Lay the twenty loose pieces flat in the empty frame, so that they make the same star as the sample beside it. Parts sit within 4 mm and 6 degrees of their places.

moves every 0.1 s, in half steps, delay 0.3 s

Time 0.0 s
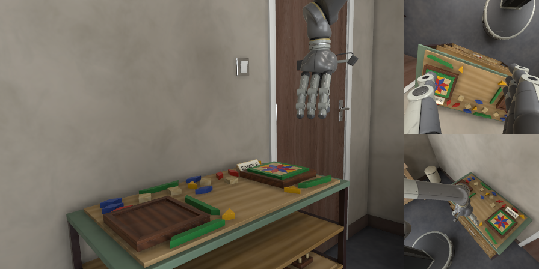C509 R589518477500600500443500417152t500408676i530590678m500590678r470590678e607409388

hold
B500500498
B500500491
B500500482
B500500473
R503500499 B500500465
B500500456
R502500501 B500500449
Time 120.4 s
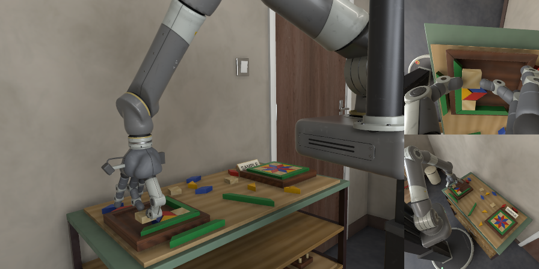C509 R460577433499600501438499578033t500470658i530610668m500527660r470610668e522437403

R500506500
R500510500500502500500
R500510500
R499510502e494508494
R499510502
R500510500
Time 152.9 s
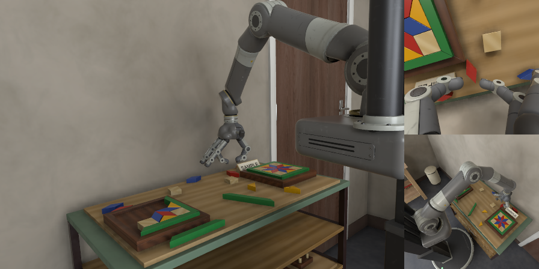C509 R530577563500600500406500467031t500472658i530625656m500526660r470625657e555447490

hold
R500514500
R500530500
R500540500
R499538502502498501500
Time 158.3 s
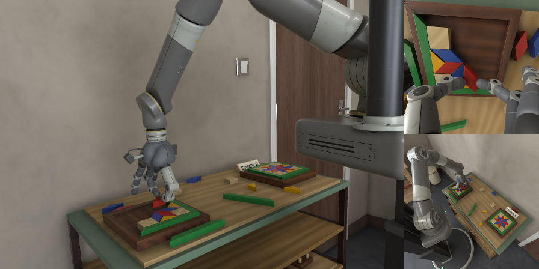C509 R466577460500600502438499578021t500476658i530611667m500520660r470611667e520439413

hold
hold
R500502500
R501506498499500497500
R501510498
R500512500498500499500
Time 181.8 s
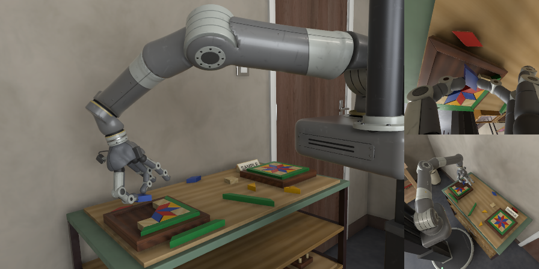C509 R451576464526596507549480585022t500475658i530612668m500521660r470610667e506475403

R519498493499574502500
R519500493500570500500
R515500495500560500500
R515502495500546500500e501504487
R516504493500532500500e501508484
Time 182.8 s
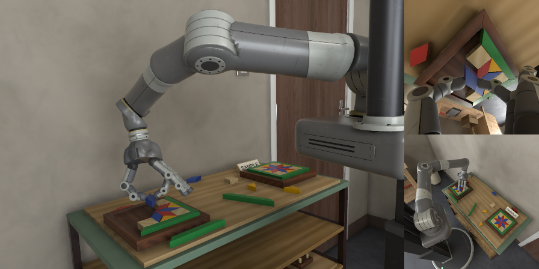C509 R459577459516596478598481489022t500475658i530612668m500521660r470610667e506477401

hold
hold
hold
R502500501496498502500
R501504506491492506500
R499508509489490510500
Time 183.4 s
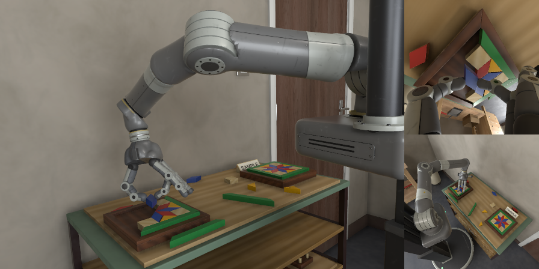C509 R459577459516596478598481488022t500475658i530612668m500521660r470610667e506477401

R499510506491494506500
R499508502
R501510498
R503512499
R502512501
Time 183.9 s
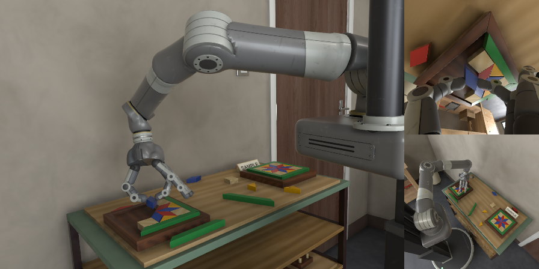C509 R459579461513595472599486495022t500475658i530612668m500521660r470610667e505476406

R499510502
R500510500
R504508500
R506504501
R506500501
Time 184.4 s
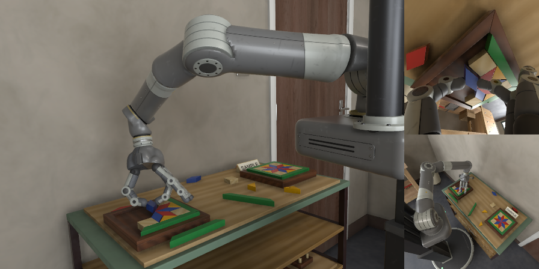C509 R459582461513595472599485495022t500475658i530612668m500521660r470610667e505478406

R506500501
hold
hold
hold
hold
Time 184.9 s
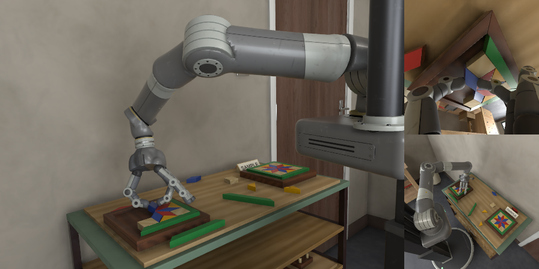C509 R461583461512595473599486495022t500475658i530612668m500521660r470610667e505478406

hold
Rt500501500i500503498
Rt500501500i500501499m500499500
Rt500499500i500501500m500501500
Rt500497500m500503500
Rt500496500i500499501m500505500
Rt500495500i500499501m500505501
Rt500497500m500505501
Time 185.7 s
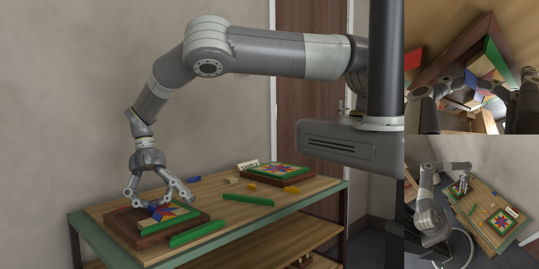C509 R461583461513595473599485495023t500475658i530613667m500521660r470610667e505478406

hold
Rm500504501
Rm500503500
hold
hold
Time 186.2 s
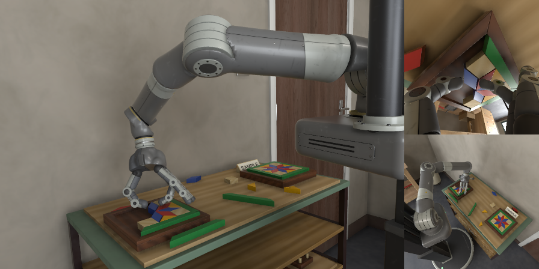C509 R461583461513595473599485495032t500470658i530611668m500526660r470610667e505478406

R500494500m500499500
R496478502
R486470508505500503500i500506495m500499500r500506496
R464478520517496511500i500507494r500510493
R443490528529492518500t500501500i500506496r500510492
R425496534538492521500i500513490r500508494e506530445
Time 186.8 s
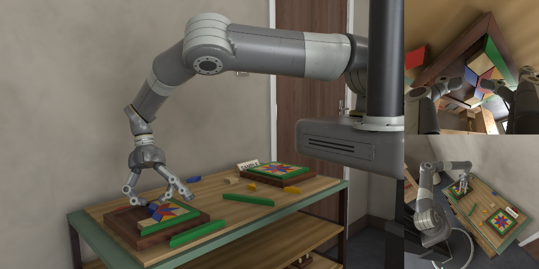C509 R460580461512596473599486495034t500470658i530611668m500527660r470611667e505477406

R417492538544492527500i500511491r500505496
R415476542547494531500i500508493
R418462541547496531500r500500499
R419458539543500529500r500503497
R423462537540502530500i500502498
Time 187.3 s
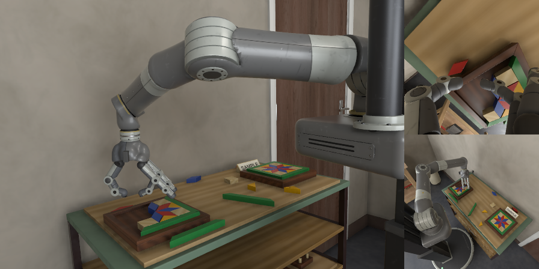C509 R441577471494600504600506500033t500470658i530623659m500527660r470624658e506481396

R435472533534502528500i500503497
R446482526529502522500
R460496520519502514500r500504496e503548492
R473508514511502509500
R488508509
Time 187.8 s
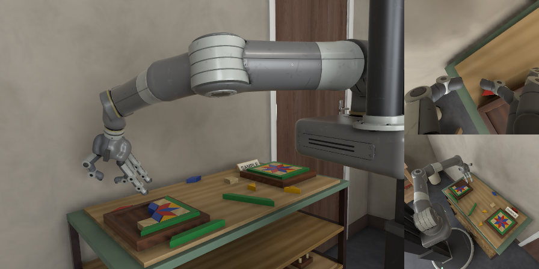C509 R421567482471588538595529506033t500470658i530622659m500527660r470622659e509490386

Rr500503498
hold
hold
hold
hold
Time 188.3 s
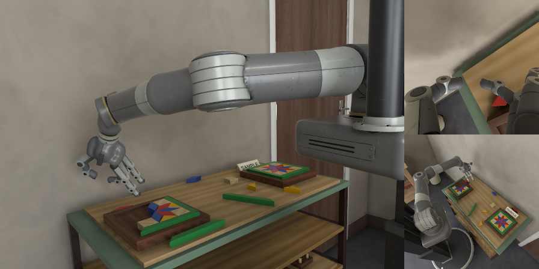C509 R416568485467583545594534507033t500470658i530622659m500527660r470623658e509497386

R502520501
R504542500
R505548503
R502538501501498503500
R490522494
R480506487500500500500
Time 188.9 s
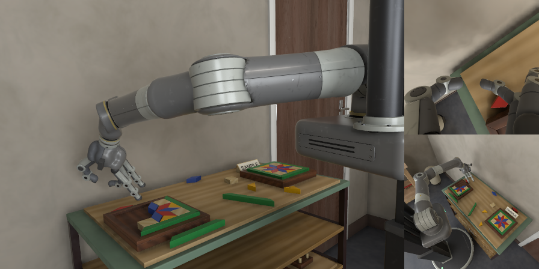C509 R416574485467583545594534507033t500470658i530622659m500527660r470625657e509500386

R472500488
R470500491
R470500495
R469498500
R469498509
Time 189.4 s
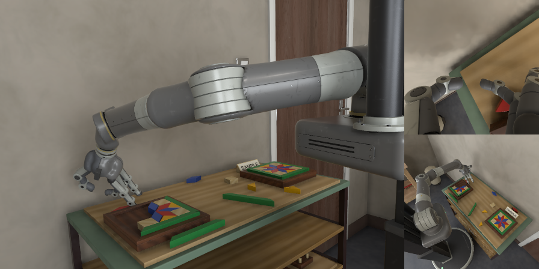C509 R412578483466583545594534507033t500470658i530622659m500527660r470625657e508503388

R469500512
R476500516
R481498516
R489488514
R499480509
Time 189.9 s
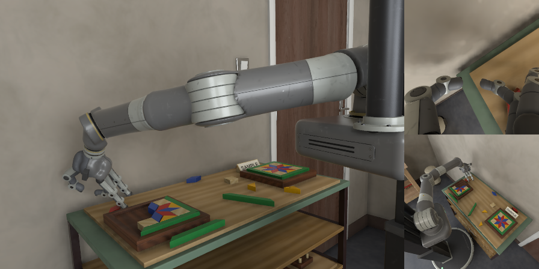C509 R403578484466583545594534507033t500470658i530622659m500527660r470625657e506505398

R502468504e503490492
R502462501
R500464500
R500472500
R501484498
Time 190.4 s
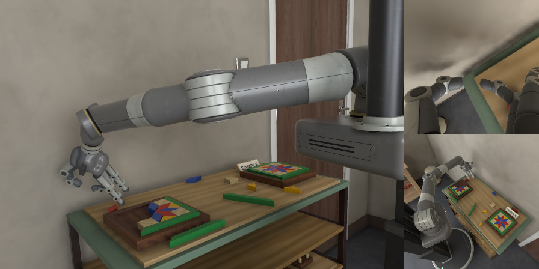C509 R401574487466583545594535507033t500470658i530622659m500527660r470625657e505503400

hold
hold
hold
hold
R508492495498490499500t500501499i500502498m500498499r500499501
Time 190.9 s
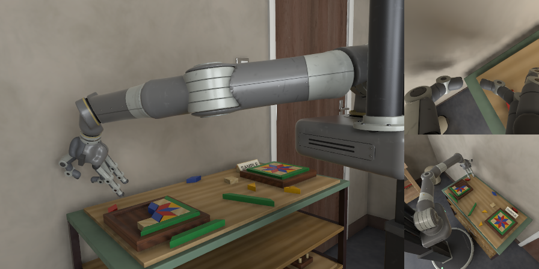C509 R401568487466583544594534507033t500470658i530622659m500527660r470625657e505500400

R516488489497480498500t500502499i500499501m500497499r500494505
R522492488498464496500t500501499i500502498m500499500r500499501
R523502489497450493500i500504496r500502499
R522506490494444491500m500501501e503362549
R523506489495442490500t500500501i500505496e505346583
R523502479495432490500i500503497e510376591
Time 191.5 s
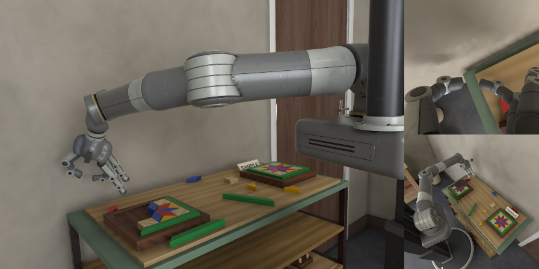C509 R404566484459584535591533526030t500471657i530621660m500525659r470622659e506490396

R524504477496428488500i500503497e509432581
R524510480497428486500e504472573
R523512481498426485500r500502498
R525512482500424486500
R528512482501424487500
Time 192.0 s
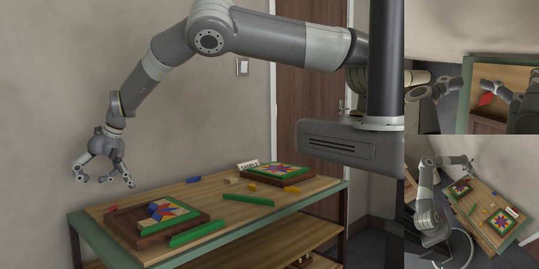C509 R410568480455588510568527568031t500471658i530624658m500526660r470623658e507466412

R528512482504422486500
R525512482506422487500
R523514486507424488500e496536533
R517514492509424489500e493548531
R510512495510424492500e494552529
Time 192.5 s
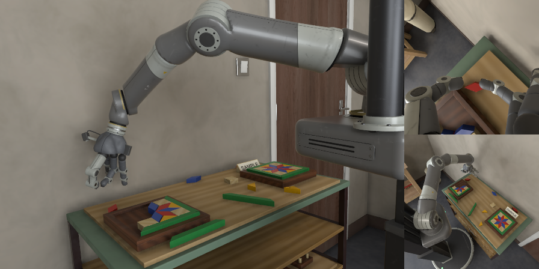C509 R417571474469594484508520598031t500471658i530625657m500526660r470623659e508465429

R509510501511424493500
R508508503512424496500
R506508501512426496500
R506508501513426498500
R506508501513424501500
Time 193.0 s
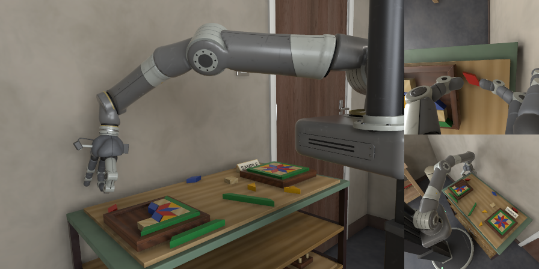C509 R421574472492597479441512580031t500471658i530625657m500526660r470623659e507477437

R507506500514424504500
R509508501511426505500
R507506500510432506500
R508504503509440505500
R506500501507450507500
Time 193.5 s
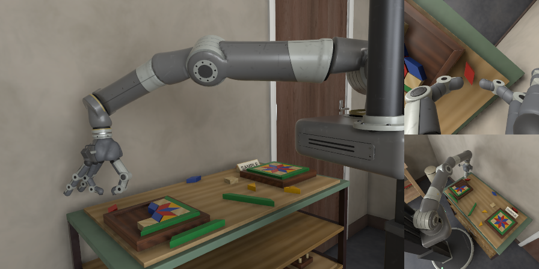C509 R423576473504600491402505521031t500471658i530625657m500526660r470623659e506481437

R506500501506464506500e500474481
R506498501503476502500
hold
R500500500500498500500
R500500500
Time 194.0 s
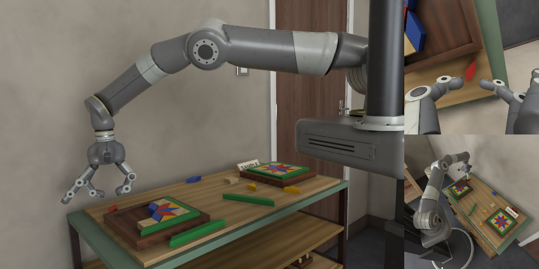C509 R425577473500600499405500468031t500471658i530625657m500526660r470623659e507472432

hold
hold
R500514500
R501532498
R501540498
R500538500
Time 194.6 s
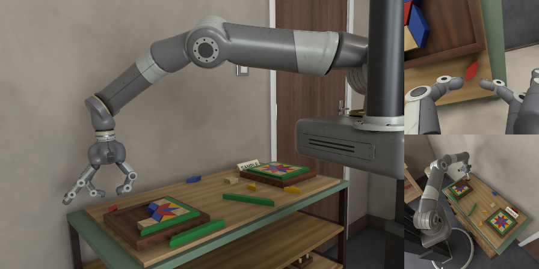C509 R425577474500600500407500463031t500471658i530625657m500526660r470623659e507472431

R500532500
R500526500
R500512500
hold
hold
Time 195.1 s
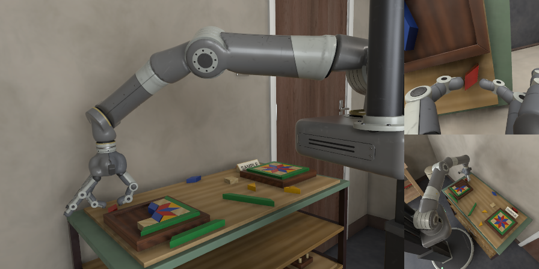C509 R425587473501600500407501464031t500471658i530625657m500526660r470623659e506478432

R500500500
hold
hold
hold
Rt500505499m500495500r500502498
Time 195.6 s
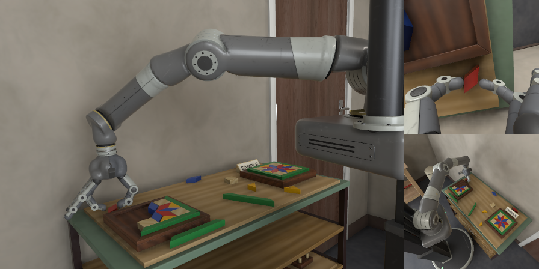C509 R425588473500600500407500464031t500471658i530625657m500526660r470623659e506479433

hold
Rt500505500m500495500
Rm500496500
Rt500499500m500497500
Rt500499499i500498502m500497499r500501499
Ri500493506r500499501
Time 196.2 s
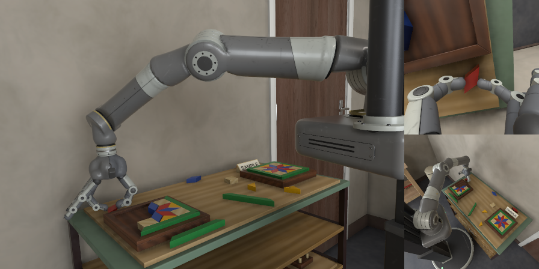C509 R425588473500600500407500464022t500476658i530625657m500521660r470622660e506479433

Rt500502499i500493506m500497499r500497502
Ri500493506r500497502
Ri500494505r500498502
R500488500r500494504
R500468500i500499501
R506448494499502502500t500503499r500496503
